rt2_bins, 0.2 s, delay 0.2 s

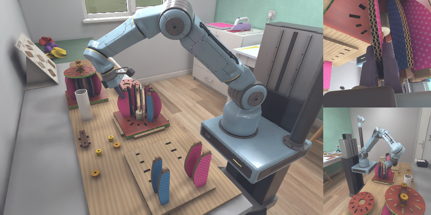R 498 -254 146, -34 19 -92, -50 -87 0, 7. Base. Camera 677 475 540, -38 -76 -53, -89 45 0

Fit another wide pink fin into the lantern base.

0 128 128 128 128 128 128 205 128 128 128
